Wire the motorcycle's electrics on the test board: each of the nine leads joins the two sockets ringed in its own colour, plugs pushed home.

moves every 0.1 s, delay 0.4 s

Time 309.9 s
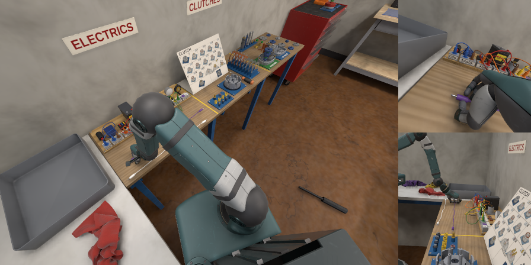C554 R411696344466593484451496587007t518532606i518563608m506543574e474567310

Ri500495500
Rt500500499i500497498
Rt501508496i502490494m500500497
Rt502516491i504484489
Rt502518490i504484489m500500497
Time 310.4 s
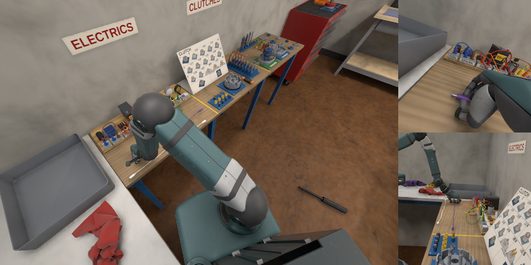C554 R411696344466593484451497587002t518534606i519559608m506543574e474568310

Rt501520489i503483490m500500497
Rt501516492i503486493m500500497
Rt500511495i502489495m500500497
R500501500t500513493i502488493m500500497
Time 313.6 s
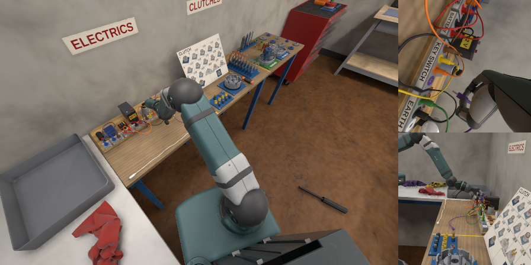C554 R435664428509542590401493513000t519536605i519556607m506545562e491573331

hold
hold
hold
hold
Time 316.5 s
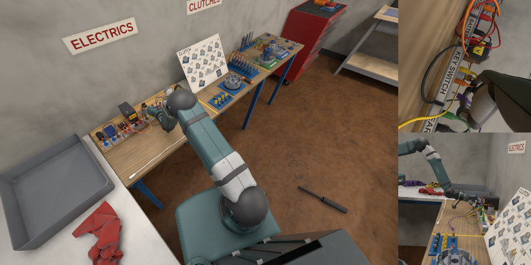C554 R435677427505536593402483512000t517536606i519556608m506545562e488586336

R501504501
hold
hold
hold
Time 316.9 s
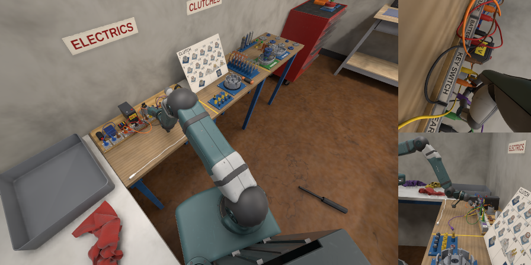C554 R435679427507540591402487513000t517536606i519556608m506545562e488585336

hold
R501503499497500498500t503519488i504481487
R500503498492500496500t503518489i504482488
R500502498491500496500t503517490i504483489
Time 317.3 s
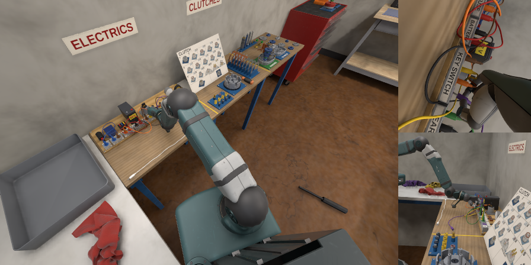C554 R435679427507540591402487513000t517536606i519556608m506545562e488585336

R500503497491500496500i504484489
R501504498494500497500
R502505499t503516490i504484489
R502506500t503516491
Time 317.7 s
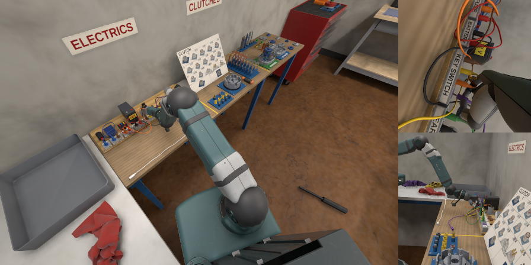C554 R434679426508547588401490514000t517536607i518556609m506545562e488583335

R501507499i503484490
hold
hold
hold
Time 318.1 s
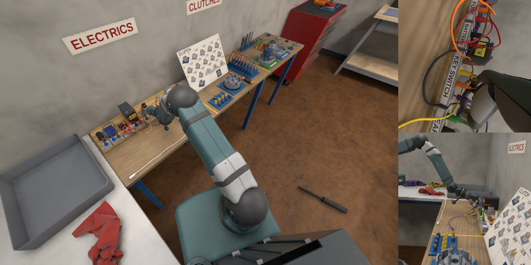C554 R434680426510552585401494515000t516536607i518556609m506545562e488581334

hold
R499500500500500500500
hold
hold
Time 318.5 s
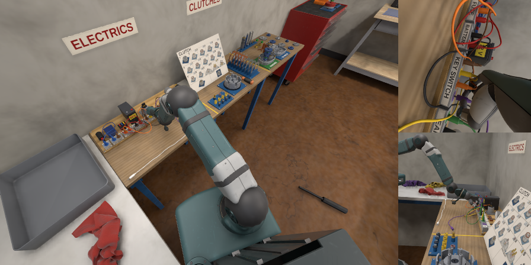C554 R434680425509553585401493515000t516536607i519556609m506545562e488581334

hold
R500500500500500500500
hold
hold
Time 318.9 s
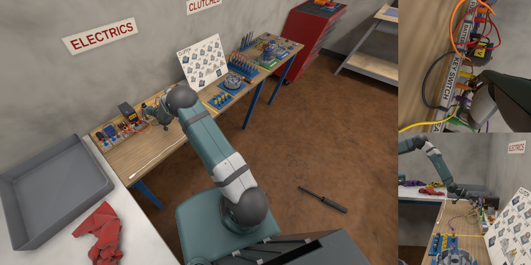C554 R433680425509553584401493515000t516535607i519555609m506545562e488581334

hold
hold
Rt503515491i502487490m500500501
Rt502507495i500495495m500499505
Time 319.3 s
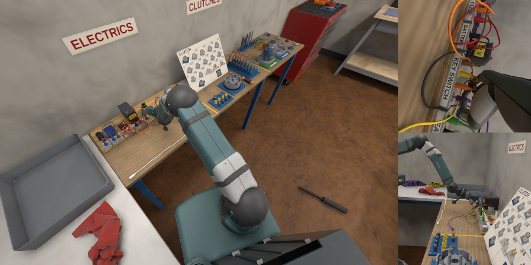C554 R433680425509554584402492516000t516535607i519555609m506545562e488581334

Rt501499499i499505498m500499509
Rt502496500i499508499m500501508
Rt501495501i499508500m500500508
Rt501495500i499506500m500499504
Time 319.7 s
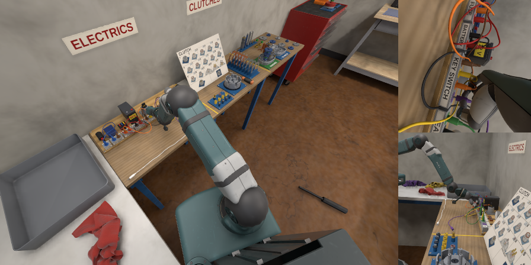C554 R433680425509554584402493516000t516535607i519555609m506545563e488581334

Rt500498499i499504499m500499503
Rt500500499
R502498502501500499500i500501500
R504496503t500501500
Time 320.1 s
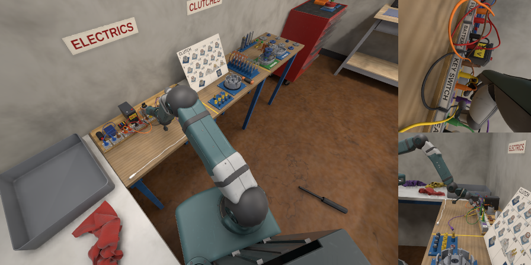C554 R433680425509554584401493516008t518531607i518563608m507544573e488581334

R504492503496503502500i500498501
R501489502488507508500
R500490502481511514500i500498500
R500496502477515516500
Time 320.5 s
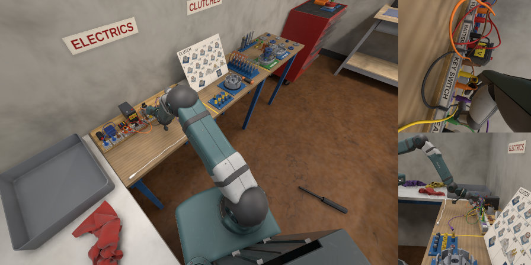C554 R434680426510553584401493515010t518530606i517566607m507544575e488581334

R501500502476517517500i500499500
R501501501477518517500
R501501500477518516500m499500500
R500502500477519515500
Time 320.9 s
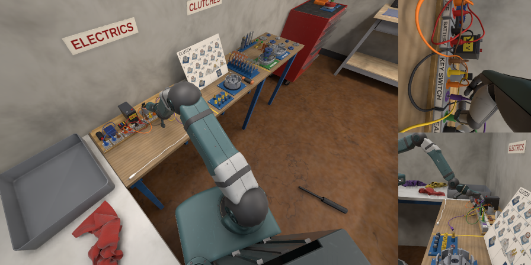C554 R435677426510570570406484530008t518531606i518564608m507544575e490577333

R500502501479519514500
R501503501482518512500
R501503500486515510500
R500502500489512507500
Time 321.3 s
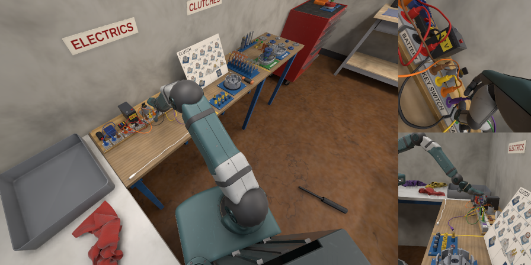C554 R435678425504592540424478560008t518531606i518563608m506544574e492576334

R500502500493507504500
Rm500500501
hold
Rm501500501
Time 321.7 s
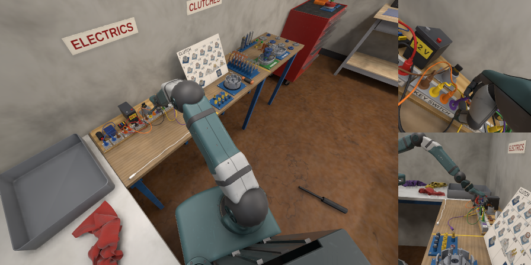C554 R435679424495599516445484582008t518531606i518563608m506544574e492577335

hold
hold
hold
R500501500t500505500i501495500
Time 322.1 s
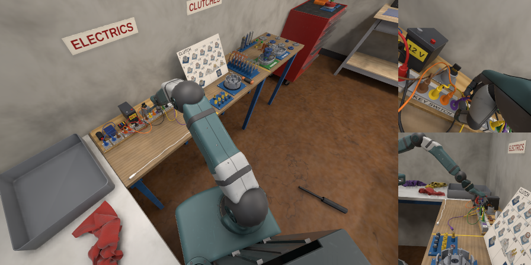C554 R435679424493599512449486585008t518531606i518563608m506543574e493578335

R501501501501500500500
Ri501495500
Ri500495500
R500501500500500500500t500496500i500495500
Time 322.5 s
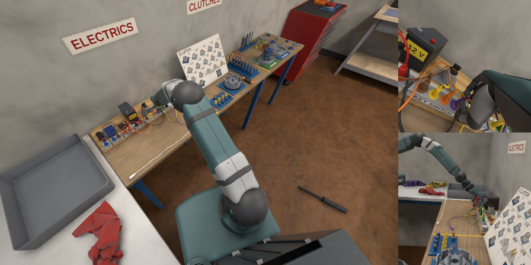C554 R435679424493599512449486585008t518531606i518563608m507544574e493578335

Rt500497499i500499499
Rt500503498i501496498m499500499
hold
Rm500500498
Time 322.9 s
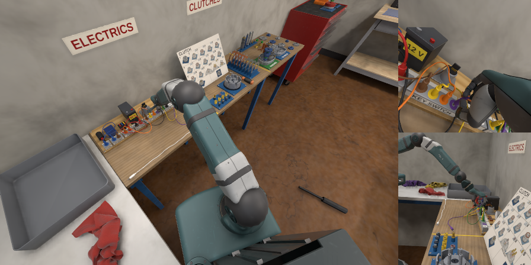C554 R435679425493599512449486585001t518535607i518557608m507543574e493578335

Ri500497499
Rt500504498i500496498
Rt501505498m500500499
Rt501506498i501495498
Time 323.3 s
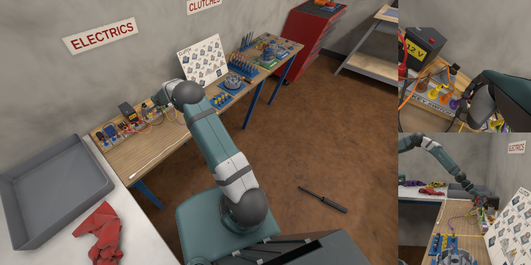C554 R435679425493599512450486585000t518534606i519555607m506543573e493578335

R498502499
R497502499t501507497i501494497m500500499
R497505499
R499507499t501509496i501493496
R500510499
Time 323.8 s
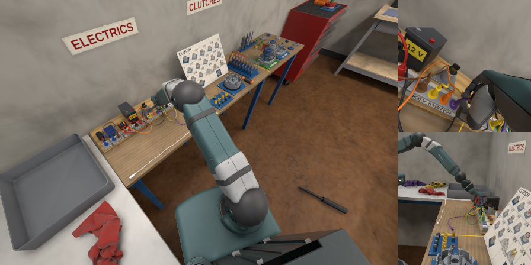C554 R435679425493599512450486585000t517534606i519555607m507544571e493578335

R501513499t502510495i502492496m500500499
R501515499
R500517499t502511495i502490496
R500517499
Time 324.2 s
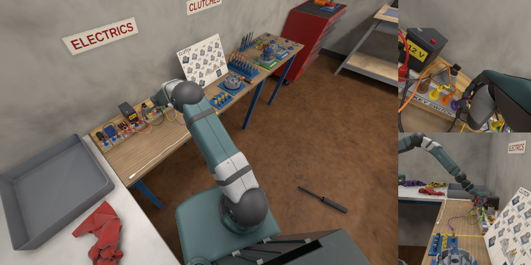C554 R434679424492599512449486585000t517534607i519555607m507544570e492578335

R501514499t501512494
hold
hold
R500510499t501513494i498490496m500500499
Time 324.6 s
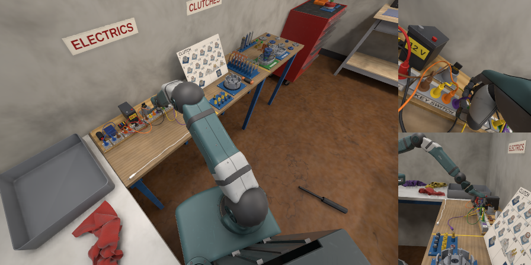C554 R434681425492599512449485585000t518535606i521555606m507544569e492579336

R500507499
R500506499
Rt503514493i500488495
hold
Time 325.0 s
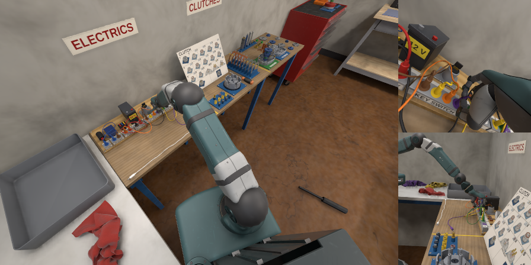C554 R434681425492599513450485585000t518535605i523553605m507544569e492580337

Rt503515492i501487494m500500499
hold
R502505500t503511494i501492496m500500501
R502504500t502502499i499502500m500499505
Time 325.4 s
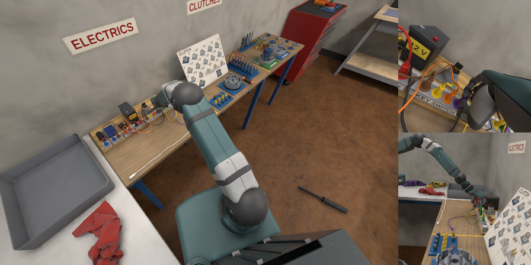C554 R434681424492599512449486585000t516535606i520553606m507544568e492579336

R502503500t502496502i498509502m500499507
R501499500t501495502i496510502
R501489500t501494501i497510503m499501505
R502477499t500498499m499501504
R505464497501499499500i500501500
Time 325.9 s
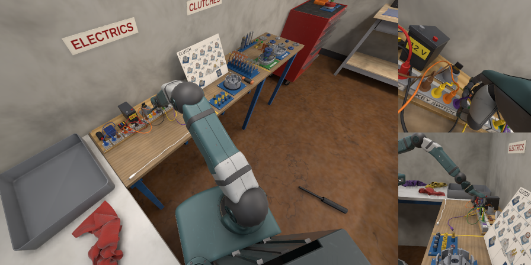C554 R435681424493599512449486585000t517536606i521554606m507543570e492579336

R512459494502497497500m500500499
R532473489504496494500
R551491487506496492500i500499500
R560501494507496490500
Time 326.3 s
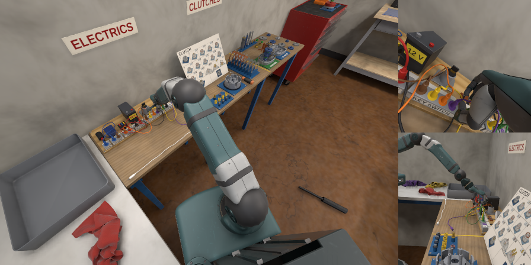C554 R435674423493599512449486585009t518531607i517565608m506544576e493575334

R562503504508495488500
R562503512508495487500
R561502517507496486500
R562503519506496486500
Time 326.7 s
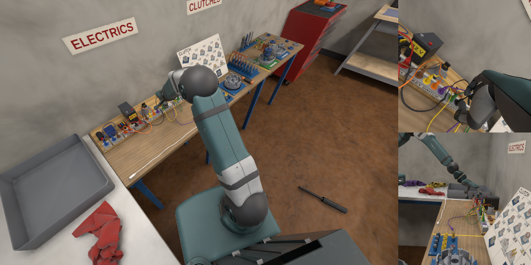C554 R451665419501598519443485581008t518531606i518564608m506544574e500562328

R561505520506496486500
R555511518505497488500
R548518516504499490500
R537524512503499492500
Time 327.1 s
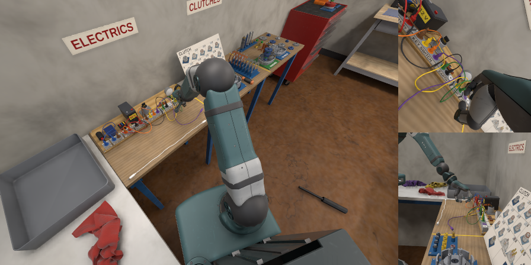C554 R478666424518593531435488575008t518531606i518563608m506544574e510558328

R526525509502499494500
R517523505
R510520503501501499500
R505511501
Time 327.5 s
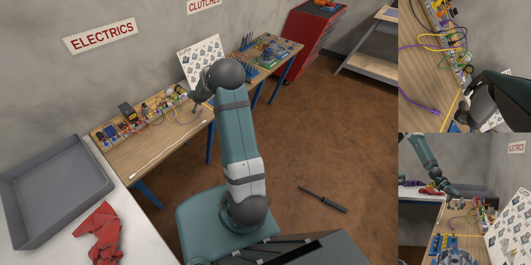C554 R501671431533587538431495572008t518531606i518563608m506544574e518560333

R501504500
R500500500
hold
hold
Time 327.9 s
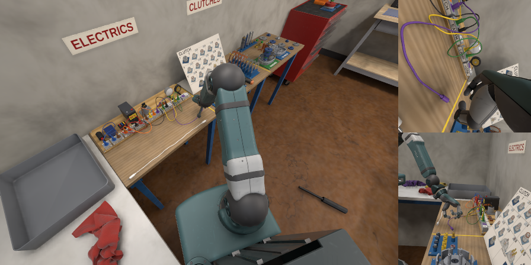C554 R507681433536585539431497572008t518531606i518563608m506544574e520567338

hold
R500511500
R500522501
R500526501
R500525501
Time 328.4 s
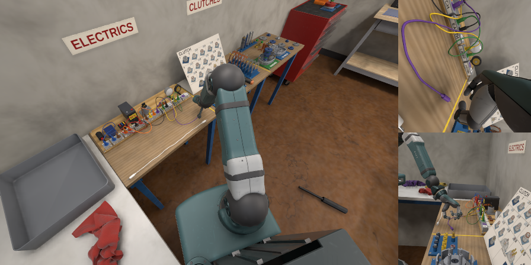C554 R507681433536585539431496572008t518531606i518563608m506544574e520567339

R500520500
R500515500
R500508500
hold
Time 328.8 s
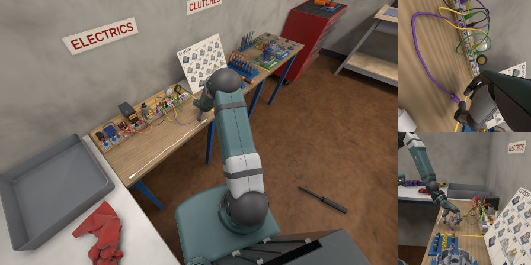C554 R507690434536585539431496572008t518531606i518563608m506544574e520572342

hold
Rt500504501i500495500
hold
Ri501495500
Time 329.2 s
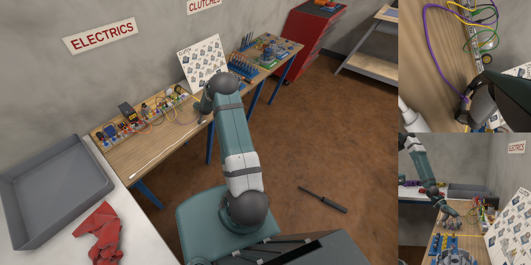C554 R507695434536585539431496572007t517531606i518563608m506544574e519577345

Rt501502500i501495500
Rt501497500i500499500
Rt501505496i501493496m500500499
Rt502513492i503487491m500500497
Rt503519489i504483488
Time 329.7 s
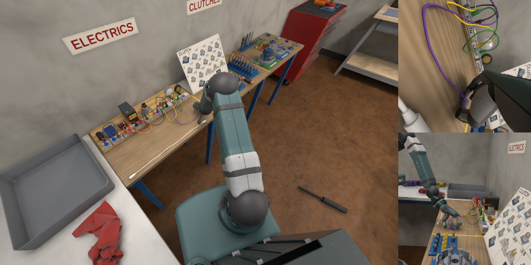C554 R507695434536585539431496572003t517534607i518560608m506543574e519577345

Ri504483489m500500497
Rt502519489i504481488m500500497
Rm500500497
Rm500500497
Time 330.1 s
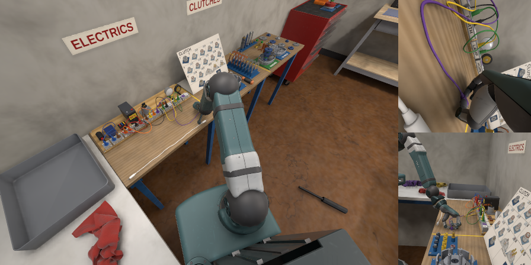C554 R507695434536585539431496572001t518535605i518558607m506543573e519577345

Rm500500497
R501495500
R501482500500502502500m500500497
R500469500501507508500t502517489i503483488m500500497
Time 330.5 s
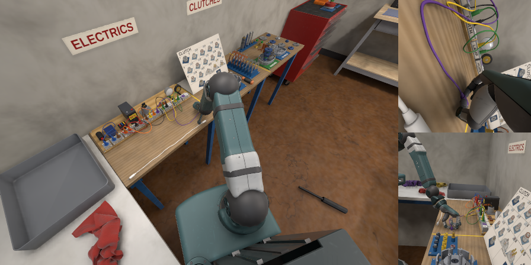C554 R507695434536585539431496572000t518535606i519558608m506544569e519577345

R501462499501515517500t502514492i503486491
R501460499502520525500t501509495i502490494m500500497
R500462500503523529500t501508496i502491495m500501498
R498465502503523531500t501509495i502490494
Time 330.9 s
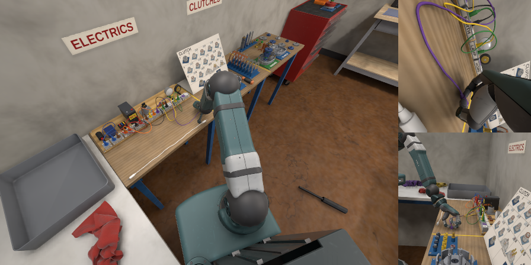C554 R507691434536585539432495573000t518535606i519558608m506544566e520575343

R496469505503521532500m500501500
R491475509503520533500t501511494i501488492
R485481515503518534500t501513493i502487492
R481489518503517535500t502514492i503486490
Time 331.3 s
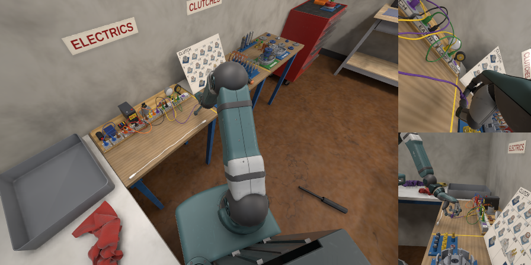C554 R507675434515592535459474588000t518535606i520557608m506544562e522564337

R478497520502515536500t503516491i502484489
R476502522502514537500t503518490i501483488
R475506523502512538500i503483488
R475509523502511537500t503517490
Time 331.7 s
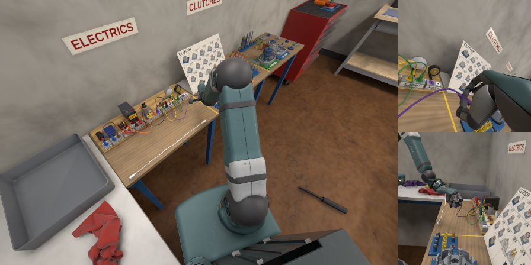C554 R501663438480590540504460592000t517536605i520556608m506545562e522561335

R474512523501509535500
R474515523500506530500
R475517524500503523500
R478516521500501514500
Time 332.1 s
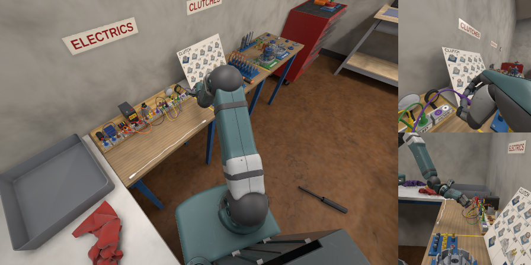C554 R490663448446567551543471585000t517537605i519557608m506545562e519570341

R483513517500500506500
R490508511
hold
Rt502515491i503484488
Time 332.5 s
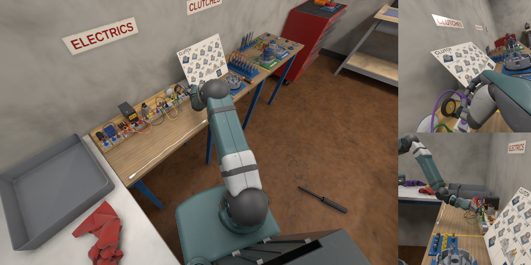C554 R478668458427538557559494580000t517537605i519556608m506545562e514587348

Rt502511494i503487491m500501499
R500500500t502507497i502491494
R500500500500500500500t501506498i501492495
hold
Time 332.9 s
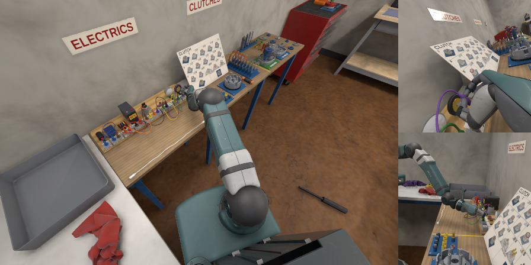C554 R472672463425534557559497580000t518537605i519556607m506545562e511595349

R500500500m500500501
hold
hold
hold
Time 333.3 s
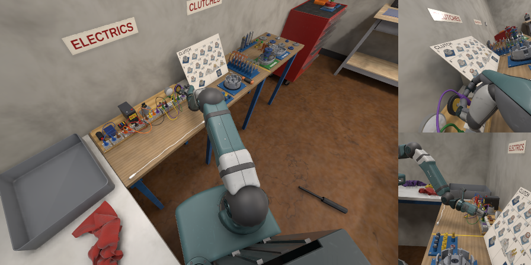C554 R472672463425534557559497580000t518536605i519556608m506546561e511595349

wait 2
R499504500502501504500
R498509501505501510500
R499512501506502513500
R500512500506502514500
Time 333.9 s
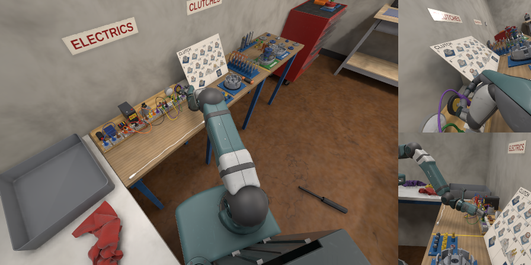C554 R472672463425534557559497580000t518536606i519557608m506546562e511596350

R501510500505501512500
R502509499504501509500
R502506499
R501502500501500502500
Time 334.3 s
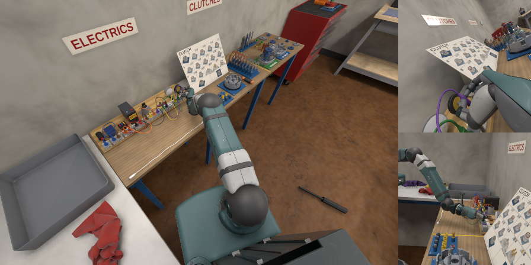C554 R472675464422519560561500579000t518536606i519557608m506546562e511602351

hold
hold
hold
hold
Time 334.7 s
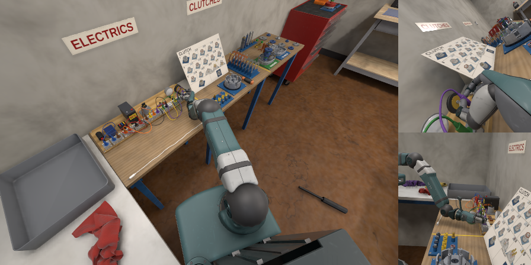C554 R472678464422507562562503578000t518536606i519557608m506546562e511610351

hold
hold
hold
hold
